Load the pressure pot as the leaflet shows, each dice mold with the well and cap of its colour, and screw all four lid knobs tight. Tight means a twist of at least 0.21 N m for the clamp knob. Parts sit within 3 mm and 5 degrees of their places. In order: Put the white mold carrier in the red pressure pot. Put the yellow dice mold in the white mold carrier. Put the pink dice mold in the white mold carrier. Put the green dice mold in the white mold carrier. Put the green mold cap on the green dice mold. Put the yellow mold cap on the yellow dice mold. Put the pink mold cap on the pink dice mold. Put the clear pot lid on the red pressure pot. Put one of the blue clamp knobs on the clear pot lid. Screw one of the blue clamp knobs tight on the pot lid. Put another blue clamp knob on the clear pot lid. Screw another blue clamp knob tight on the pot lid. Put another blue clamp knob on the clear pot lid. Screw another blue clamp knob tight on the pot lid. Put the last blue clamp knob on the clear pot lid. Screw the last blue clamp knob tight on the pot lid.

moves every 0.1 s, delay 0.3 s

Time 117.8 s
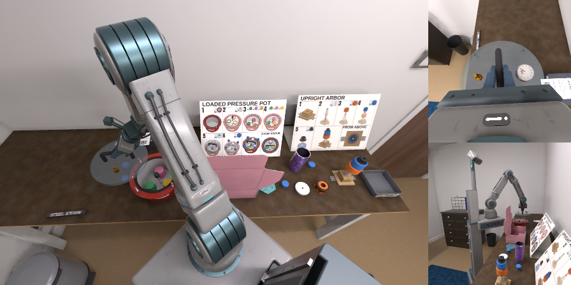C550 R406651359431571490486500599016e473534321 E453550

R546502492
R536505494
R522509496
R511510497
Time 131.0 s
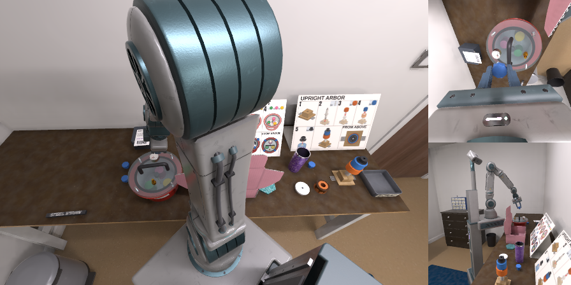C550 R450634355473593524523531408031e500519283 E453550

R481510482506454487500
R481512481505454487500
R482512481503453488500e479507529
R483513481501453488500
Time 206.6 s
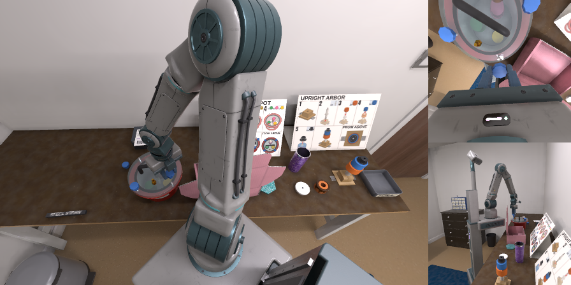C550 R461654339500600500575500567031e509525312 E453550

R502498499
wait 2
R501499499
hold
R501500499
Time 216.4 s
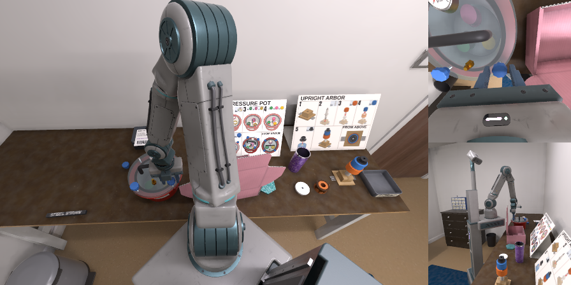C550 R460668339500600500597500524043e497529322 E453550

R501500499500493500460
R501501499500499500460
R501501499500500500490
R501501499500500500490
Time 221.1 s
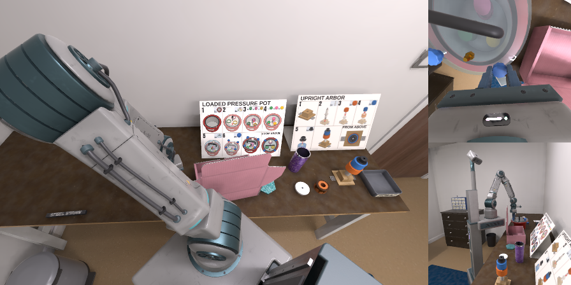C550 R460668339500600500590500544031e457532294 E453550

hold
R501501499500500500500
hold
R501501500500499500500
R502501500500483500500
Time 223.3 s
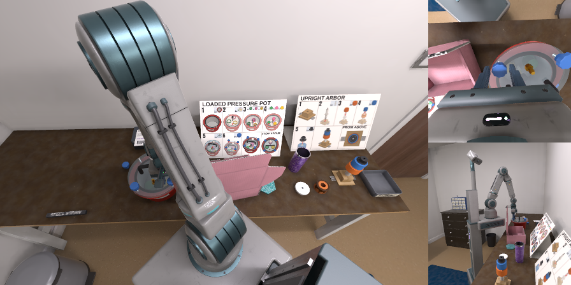C550 R460668339500600500402500480043e477527308 E453550

R501500499501440500500
R501500499500440500500
R501501499500440500500
R501501499501440500500
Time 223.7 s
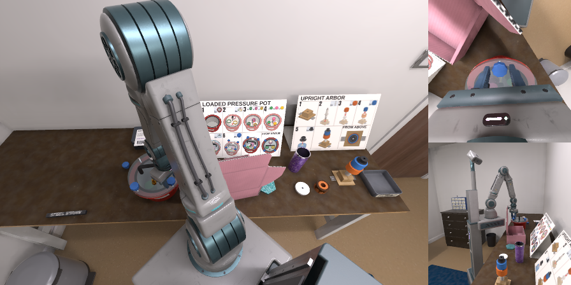C550 R460668339500600500454500411043e482527312 E453550

R500500499501440500500
R500500499501440500500
R501501499501440500500
R502501499500440500500
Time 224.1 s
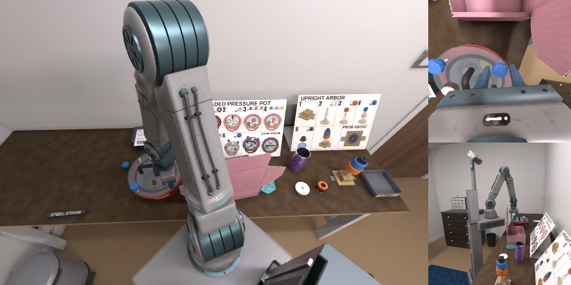C550 R460668339500600500539500408043e487527315 E453550

R501500499500440500500
R501500499501440501500
R501501499501443501500
R501501499500447500500
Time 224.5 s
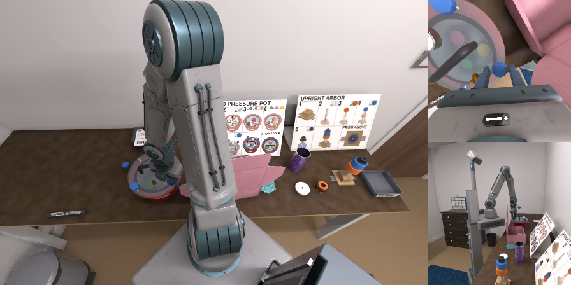C550 R460668339500600500596500472043e493529320 E453550

R501500499500463500500
R501500499500481500460
R501500499500494500460
R500501499500499500460
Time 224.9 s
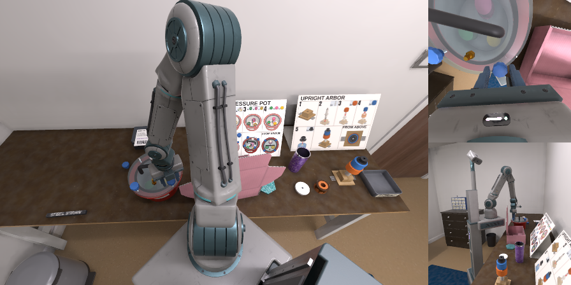C550 R460668339500600500585500553043e500531325 E453550

R500501499500500501490
R500501499500500501490
R500501499500501500490
hold
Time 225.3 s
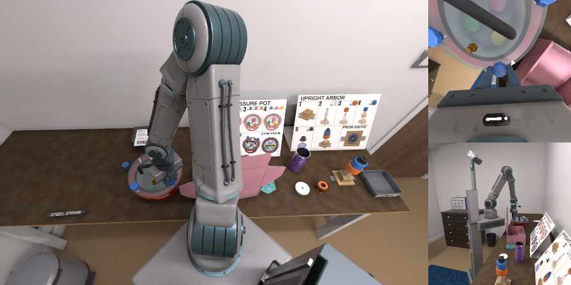C550 R460668339501600500575500567031e501531326 E453550

hold
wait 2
R500501499500521500500
R500501499500543500500
R500501499500554500500
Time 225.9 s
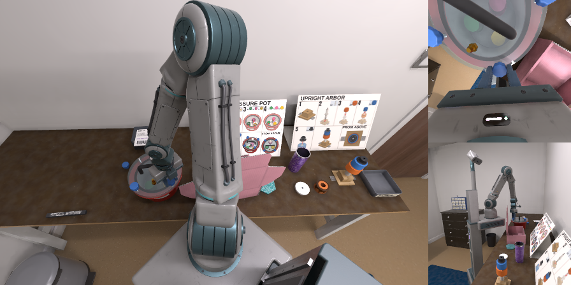C550 R460668339500600500575500566031e501531326 E453550

R500501499500556500500
R500501499499558500500
R500501499499558500500
R500501500500558500500
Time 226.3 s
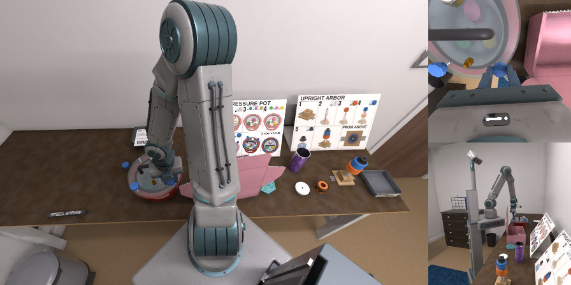C550 R460668339500600500599500513031e497530323 E453550

R500501500500558500500
R500501500499557500500
R500502500499557500500
R500502500499557500500
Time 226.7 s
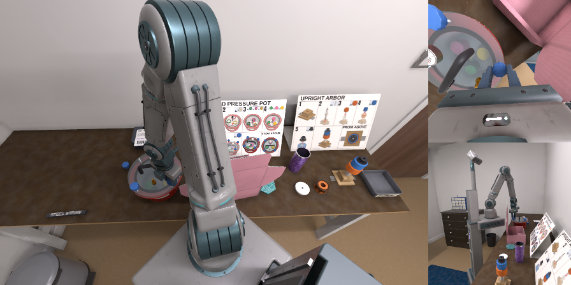C550 R460668339500600500575500434031e491528318 E453550

R500502500499558500500
R501502500499558500500
R501502500499558501500
R501502500499557501500
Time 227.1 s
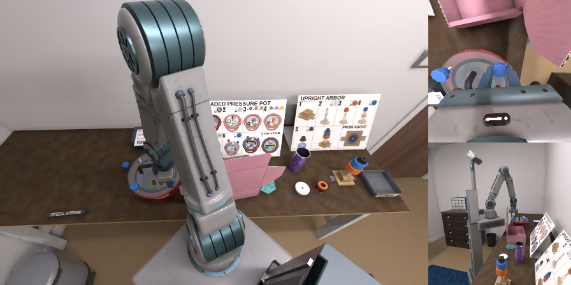C550 R460668339500600501502501400031e485527314 E453550

R501502500499557501500
R501502500499558501500
R501502500499558501500
R501502500499557501500
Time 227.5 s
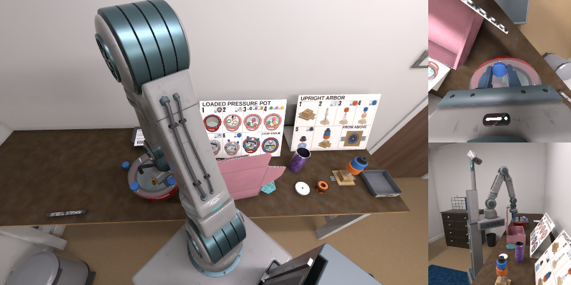C550 R460668339501600501427501432031e481527310 E453550

R501502500499557502500
R501502500500558502500
R501502500500558501500
R501502500500558501500
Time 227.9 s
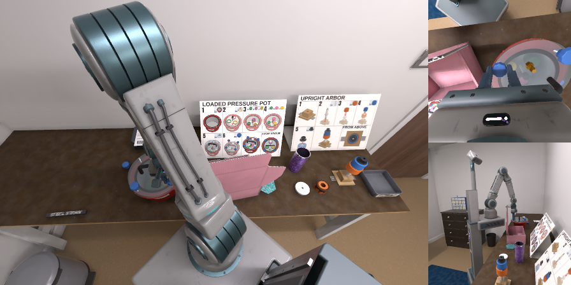C550 R460668339501600500400501509031e475527307 E453550

R501502500501557501500
R501502500501557500500
R501502500501557500500
R501502501501555500500
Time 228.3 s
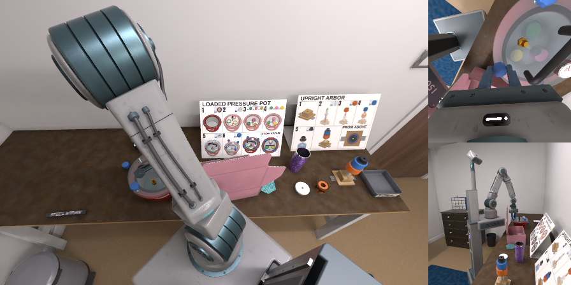C550 R460668339500600499441501581031e471528304 E453550

R502503501501551500500
R502503501501544500500
R502503501501536500500
R502503501500529500500
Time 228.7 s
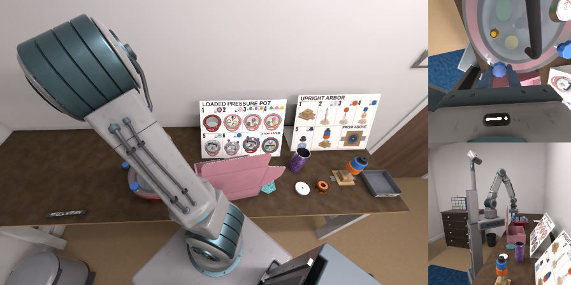C550 R460668339500600499517501598031e465529300 E453550

R502503501500522500500
R501503501500513500500
hold
hold
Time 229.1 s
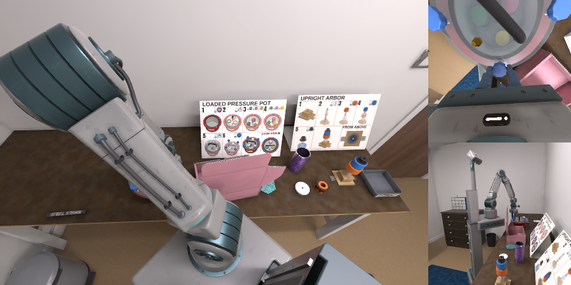C550 R460668339500600499561500579031e461530297 E453550

R502501501501502500517
R502500501
hold
hold
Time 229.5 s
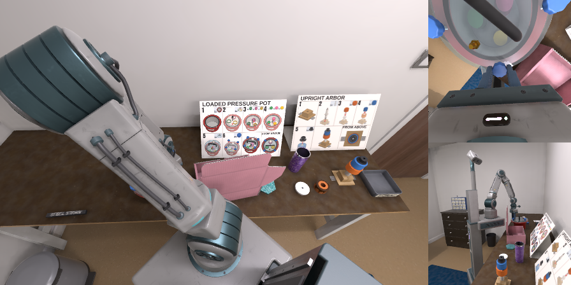C550 R460668339500600499566500575031e460531296 E453550

hold
hold
hold
hold
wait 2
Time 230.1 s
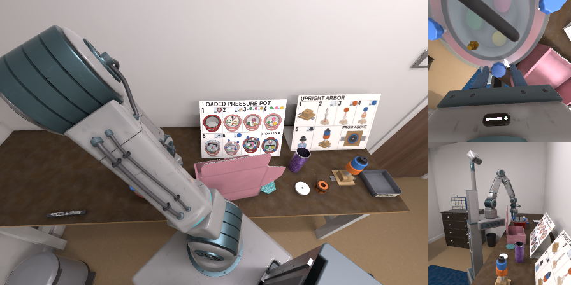C550 R460668339500600500567500574048e460531296 E453550

R500502499
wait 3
R502494499
R500486500500499501500
R495476503502495502500
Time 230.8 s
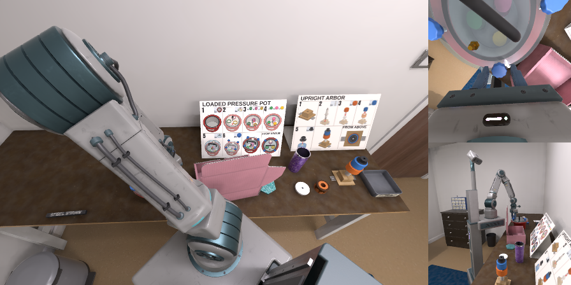C550 R460668339500600500567500574048e460531296 E453550

R489470509505489504503
R476469519510476507500
R465472527515465509500
R460477531519461508500
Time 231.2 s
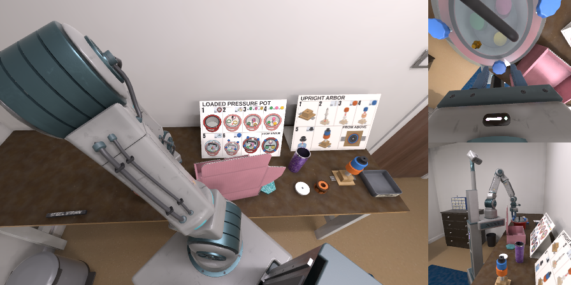C550 R459662340499600501565500576048e464528291 E453550

R460482530521461505500
R463487527522462502500
R466491524522463498500
R469495522522463494500
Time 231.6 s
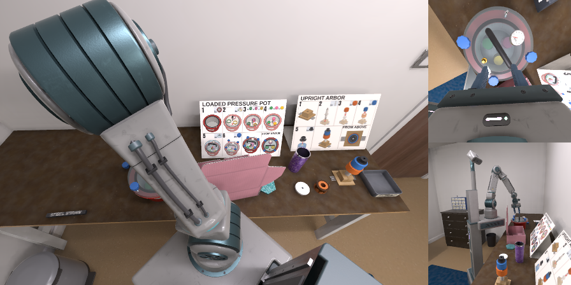C550 R446651350484597517527488596051e477523289 E453550

R469501519523462490503
R469508518523462487500
R468516517522461484500
R465524517520461482500
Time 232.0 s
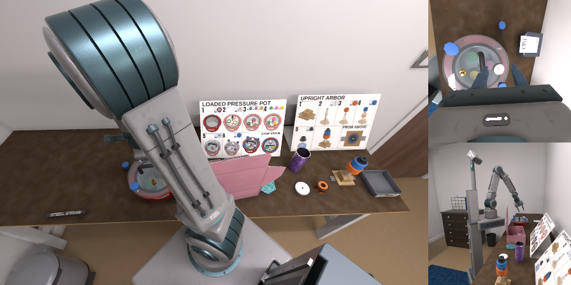C550 R431647361473590534472459587051e479523295 E453550

R462531517517460482500
R462536517512460480500
R465538517507460478503
R469536512501460476500
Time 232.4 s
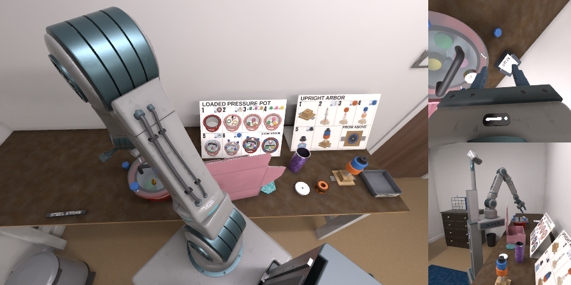C550 R417653370470584544423451541054e468529304 E453550

R475535509495460475500
R480534506490461476500
R484534505487463477500
R487536502486468481500
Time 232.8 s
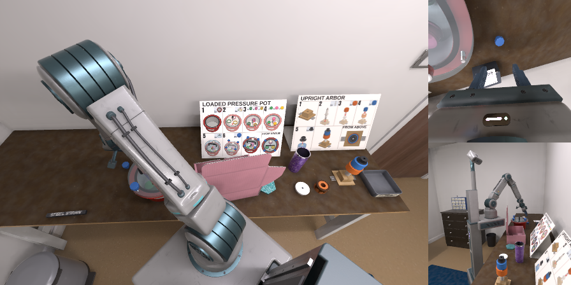C550 R402668377473590535404478483057e452542315 E453550

R491536500487474486500
R496529499491485492500
R499520499496494497500
R501510499
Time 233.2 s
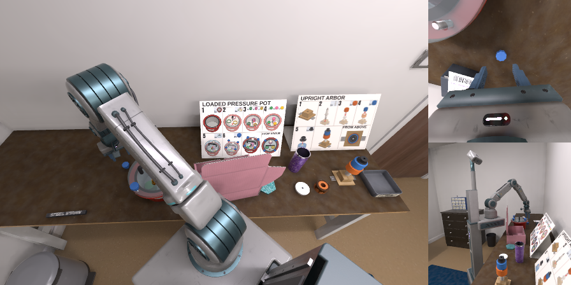C550 R394682380493599509423500437057e445560330 E453550

R501503499
hold
hold
hold
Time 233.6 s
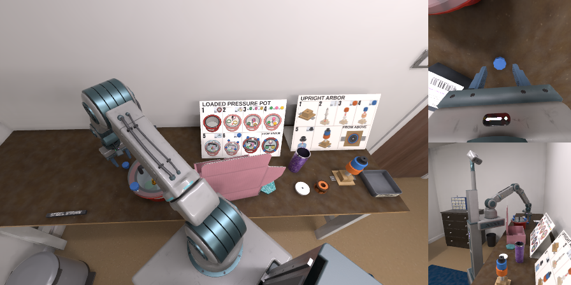C550 R393691380501600499432500426057e442570336 E453550

hold
R501505499
R501510499
R500517499
R500520499
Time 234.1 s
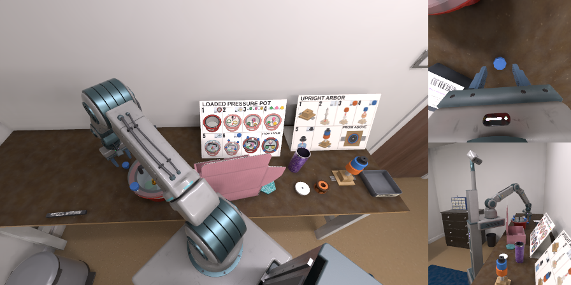C550 R393692380500600500432500427057e442570336 E453550

R501518498
R501513499
hold
hold
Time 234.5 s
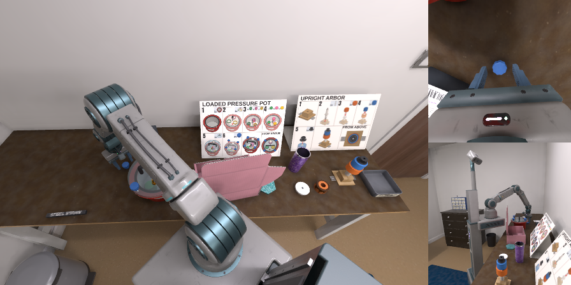C550 R393699380500600499432500427057e440574338 E453550

R501500499
R501500499500500500460
R501500499500500500460
R501500499501500500460
R501500499501500500468
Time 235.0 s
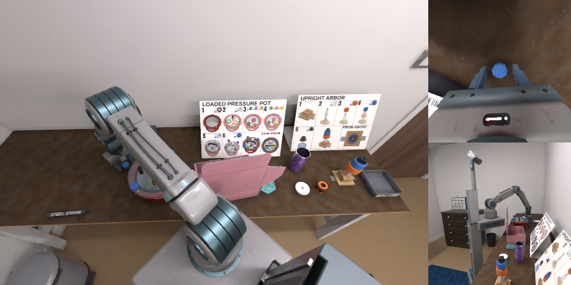C550 R393701380500600500432500426057e439576338 E453550

R501500499500500500500
hold
hold
hold
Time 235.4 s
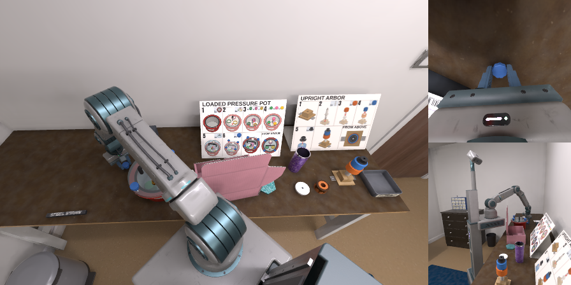C550 R393701380500600500432500426031e439576338 E453550

R501493499
R501485499501499501500
R502474500503491503500
R504468500507482505500
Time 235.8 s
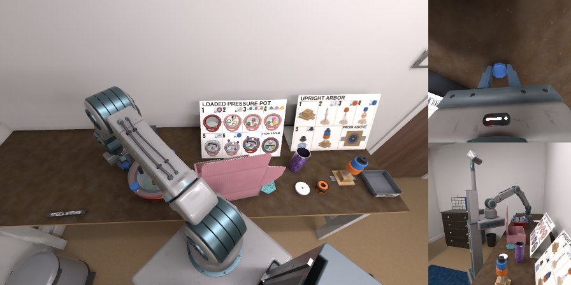C550 R393701380500600500432500426031e439576338 E453550

R505468501512470508500
R507472500517461508500
R508475500520456506500
R509475499521455502500
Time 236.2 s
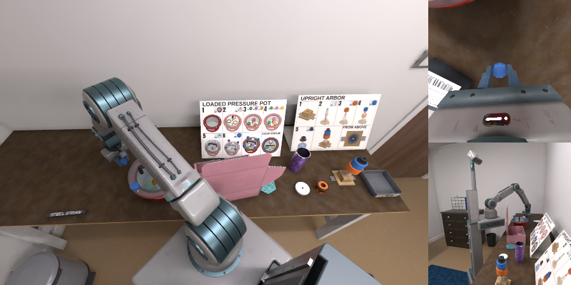C550 R393691380496600505442501418031e444567336 E453550

R511474497521456497500
R514473496521457492500
R516472494520457486500
R517472494519457482500
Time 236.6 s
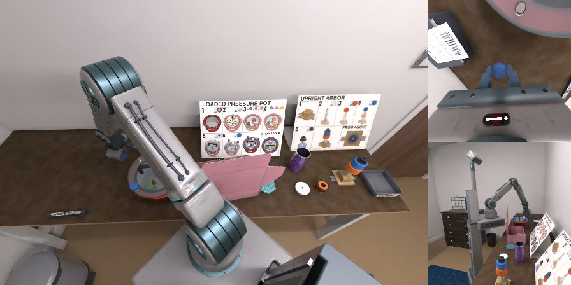C550 R396680380479595523499523403031e452553331 E453550

R519473494517458479500
R520474493514459477500
R520476493511459476500
R519479493508459477500
